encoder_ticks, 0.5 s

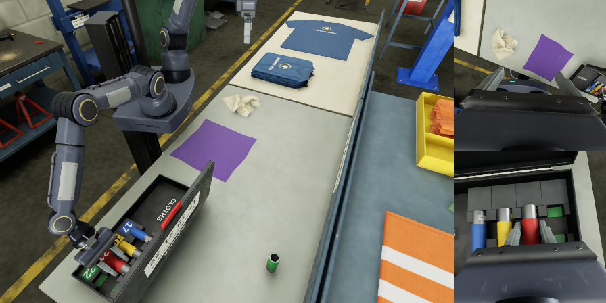R joints 105 53 14 60 39 47 -107, 107 -793 33, 55 -20 -81, -34 -94 0, 39. L joints -45 40 -2 50 -13 104 42, 441 -61 473, 0 0 -100, 0 -100 0, 110. Torso joints 576. Base. Camera 487 -1035 855, -9 68 -73, 99 12 -1
3238,2656,2202,2733,2488,2588,828,39,1534,2508,2024,2612,1895,3228,2523,110,576,0,0,2048

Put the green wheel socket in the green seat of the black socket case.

3246,2598,2200,2763,2484,2612,848,39,1534,2508,2024,2612,1895,3228,2523,110,576,0,0,2048
